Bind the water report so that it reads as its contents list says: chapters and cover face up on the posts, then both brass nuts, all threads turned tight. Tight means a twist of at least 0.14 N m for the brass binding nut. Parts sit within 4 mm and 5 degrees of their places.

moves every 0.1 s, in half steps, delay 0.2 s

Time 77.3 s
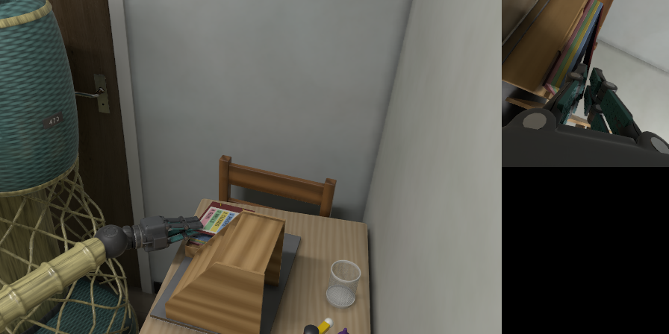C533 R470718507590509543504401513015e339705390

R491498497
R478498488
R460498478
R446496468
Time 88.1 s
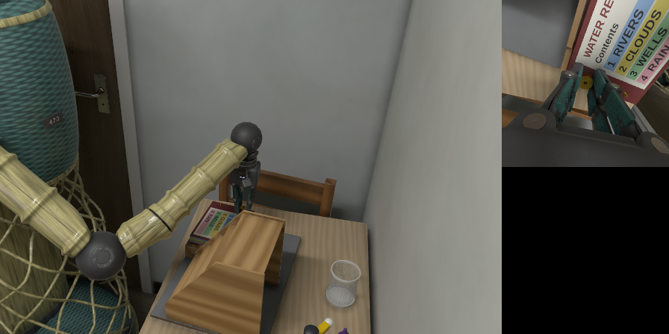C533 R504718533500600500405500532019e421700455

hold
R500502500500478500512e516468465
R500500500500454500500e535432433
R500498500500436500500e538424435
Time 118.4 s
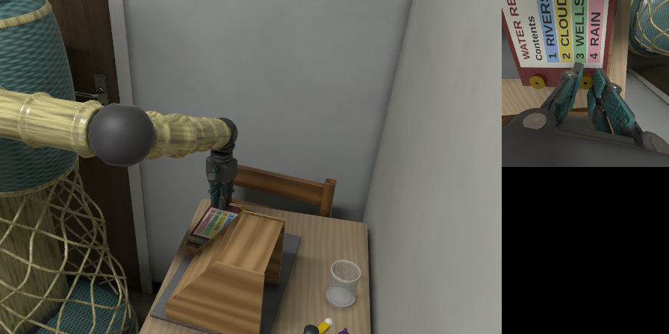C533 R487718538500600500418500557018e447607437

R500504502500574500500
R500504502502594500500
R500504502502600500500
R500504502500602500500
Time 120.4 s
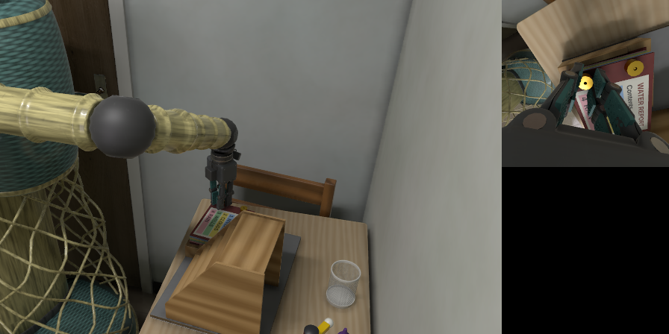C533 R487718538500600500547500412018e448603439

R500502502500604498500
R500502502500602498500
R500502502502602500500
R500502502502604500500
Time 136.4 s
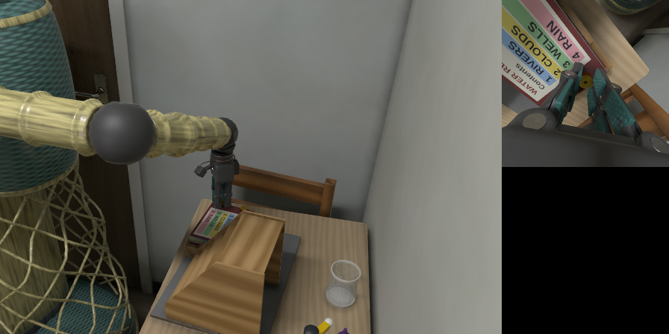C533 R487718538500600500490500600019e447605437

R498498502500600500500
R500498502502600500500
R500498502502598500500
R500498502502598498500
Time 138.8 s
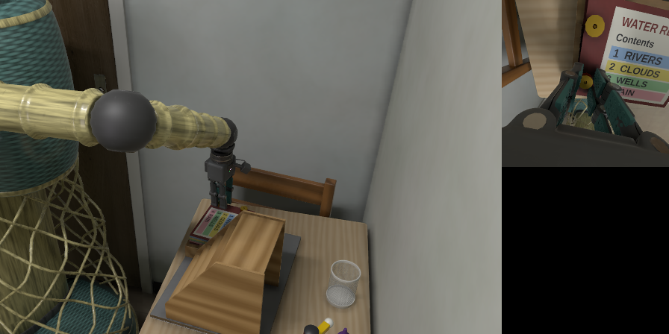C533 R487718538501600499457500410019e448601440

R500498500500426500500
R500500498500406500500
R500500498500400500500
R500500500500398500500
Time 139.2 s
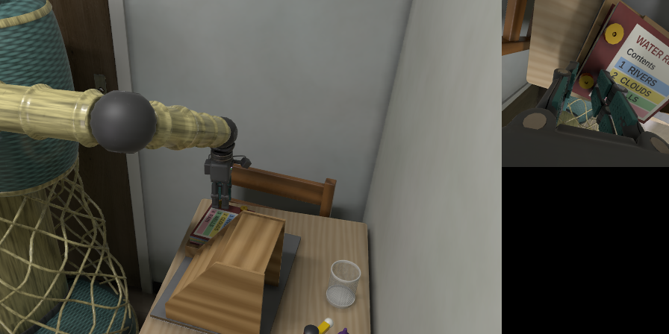C533 R487718538501600500518500402032e448602439

R500500502498398500500
R500502500498398500500
R500500500500398500500
R500500500500398500500
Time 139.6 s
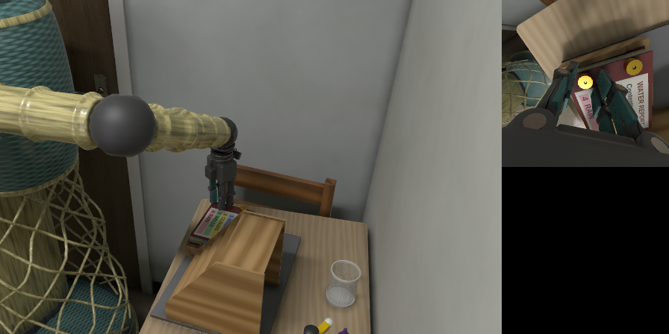C533 R487718538501600500576499435032e448603439

R498500500498398500500
R498500502498400500500
R500500502500398502500
R500500500500402502500
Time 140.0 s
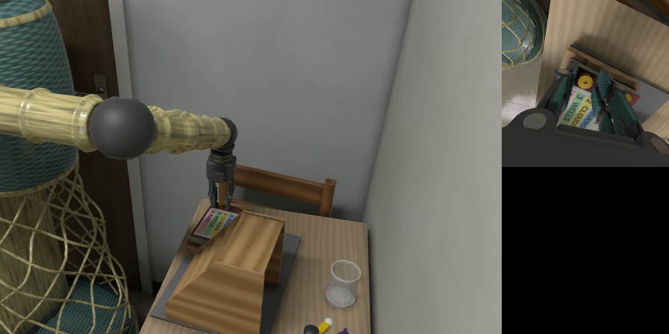C533 R487718538501600500600499507032e447604438

R500500498500420500500
R500500500500446498468
R500498502500492500500
R500498500500536500500
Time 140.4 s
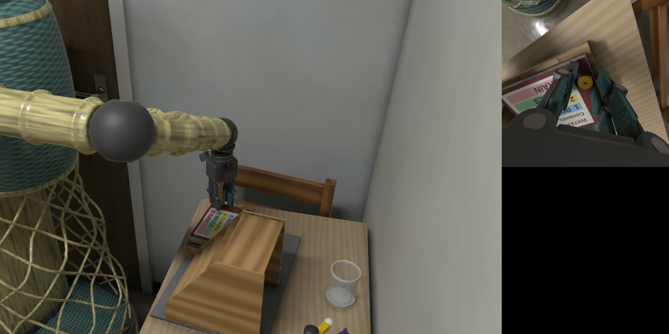C533 R487718538501600500578500562020e447605437

R500498500500570500500
R500498502500594500500e500504498
R500498502500602500500
R500498502502604500500
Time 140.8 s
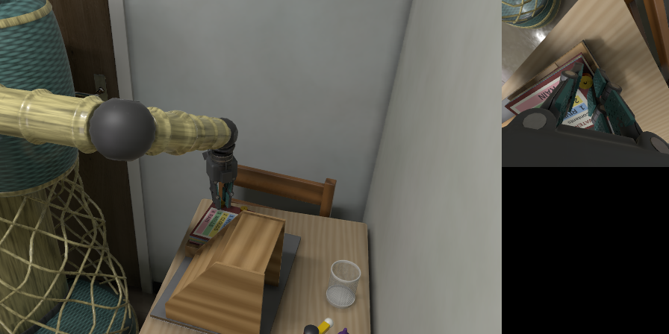C533 R487718538500600500598500520019e447605438

R500498502502604500500
R500498502500602500500
R500498502500604500500
R500498502500600500500
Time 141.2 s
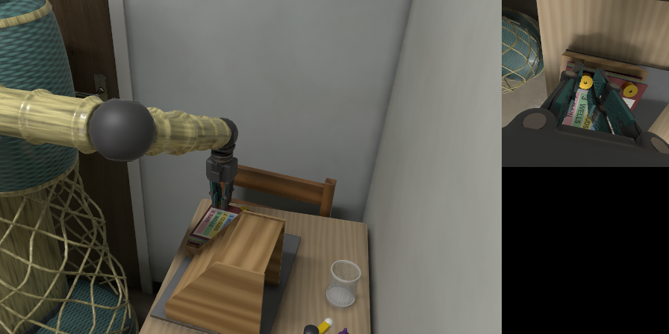C533 R487718538500600500584500446018e447604438

R498498502502582498500
R498498502502560498500
R500498502500532500500
R500498502500512502500
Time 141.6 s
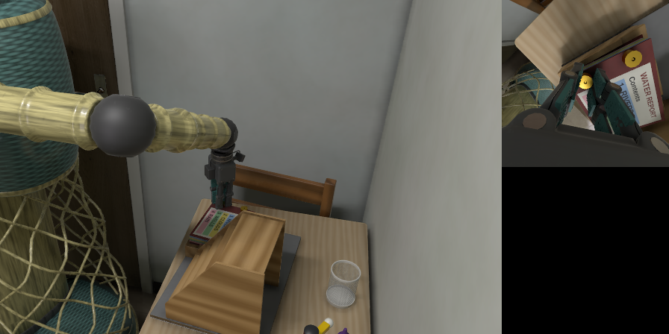C533 R487718538501600500538500407019e447603439

hold
hold
R498500502502522500500
R498500502502546500500
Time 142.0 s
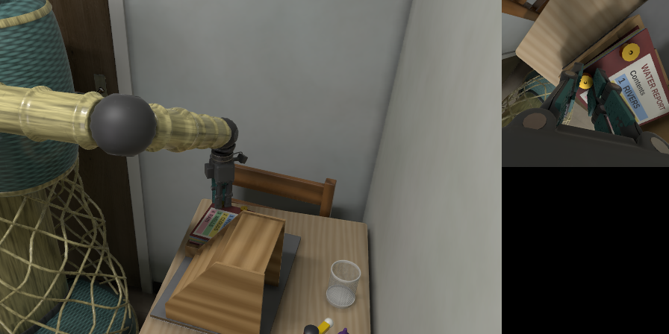C533 R487718538500600499533500406019e448603439

R498498502500570500500
R500498502500588500500e500500500
R500498502502596500500
R500498502502598500500
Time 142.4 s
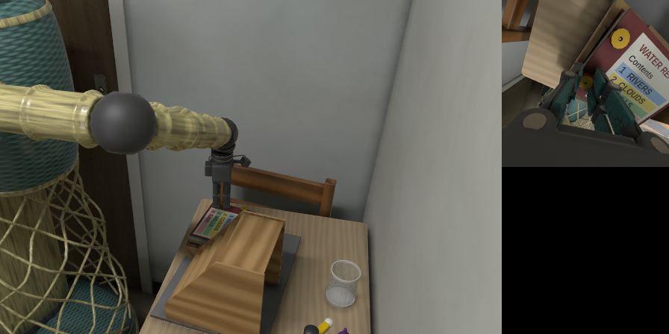C533 R487718538500600499477499403019e448602439

R498498502502598500500
R498498502500600500500
R498498502500598500500
R500498502502596500500
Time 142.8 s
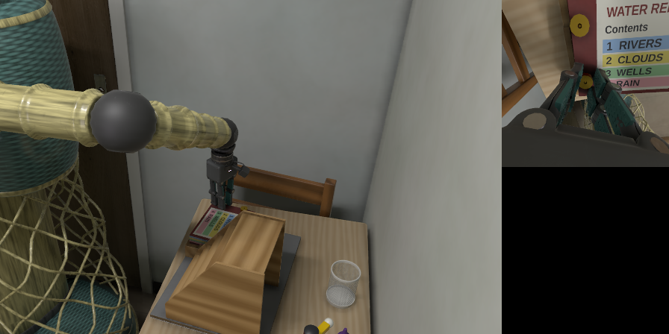C533 R487718538500600499418500443019e448601440

R500498502502580500500
R500498502500558500500e500498500
R500498502500534500500
hold
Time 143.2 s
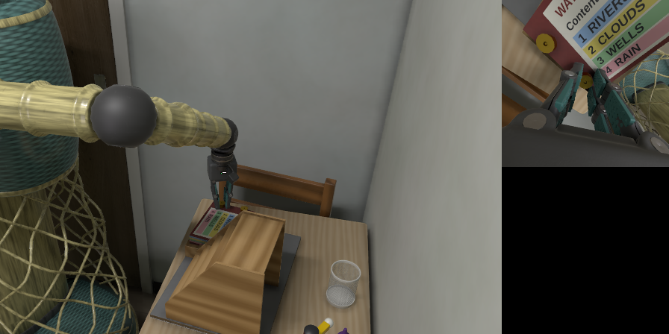C533 R487718538500600500401500488019e448599441

hold
R498500502500500498514
hold
hold
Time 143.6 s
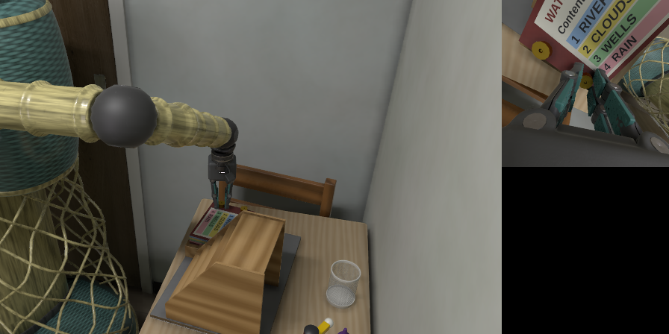C533 R487718538500600499400500494019e448599441

hold
R500496498
R500480500
R496460501500500500527
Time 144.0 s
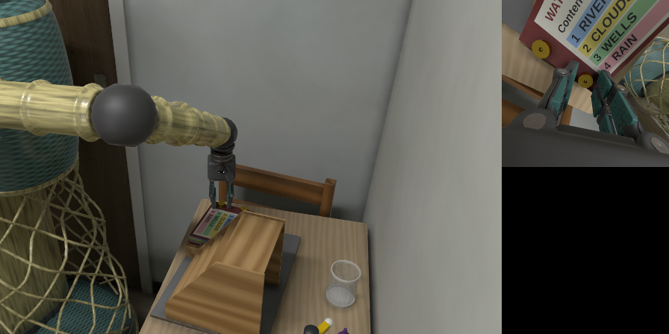C533 R487717538501600499400501493033e448599441

R482442501
R465430500
R454428502
R452428502500498502500
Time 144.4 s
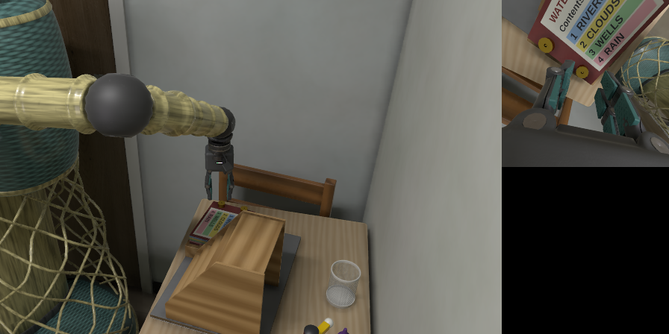C533 R482704538501600500400501493060e445590438

R462444500
R476462500
R488482500
R496494501
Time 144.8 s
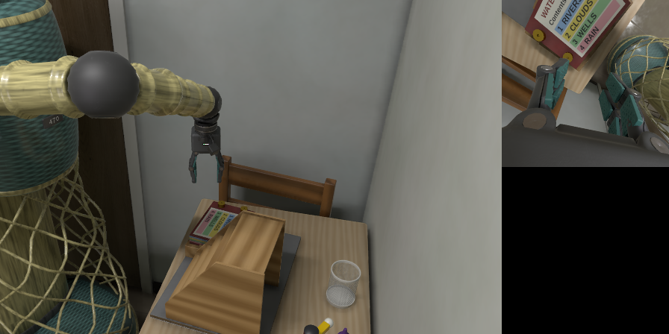C533 R474693538501600500400501493060e442581435

hold
hold
hold
hold
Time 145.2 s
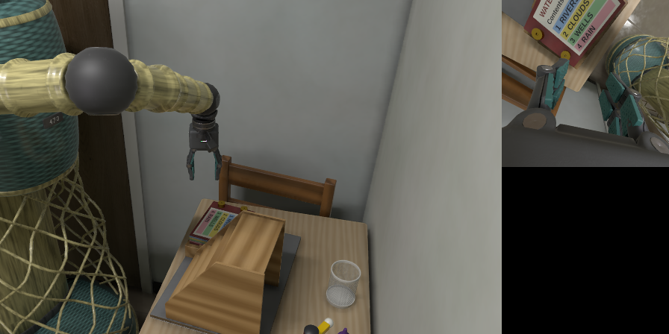C533 R474693538500600500400500493060e442581435

hold
hold
hold
hold
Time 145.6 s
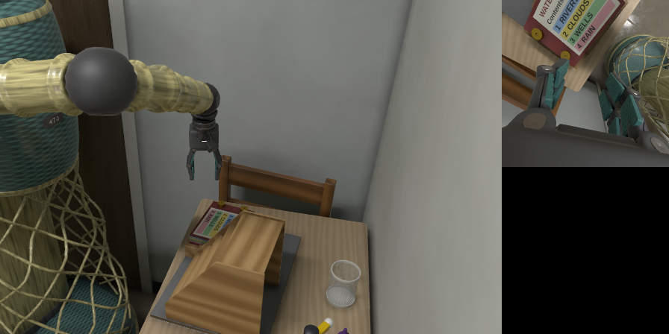C533 R474693538500600500400500493060e442581435

done
